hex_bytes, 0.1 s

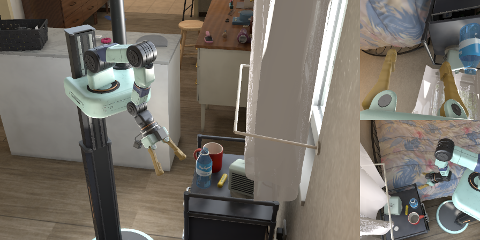R -35 834 1063, 51 73 -46, 64 4 76, 100. Camera 1011, 0 53 85, 100 1 0

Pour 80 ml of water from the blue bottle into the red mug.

8818CC87778875579D000
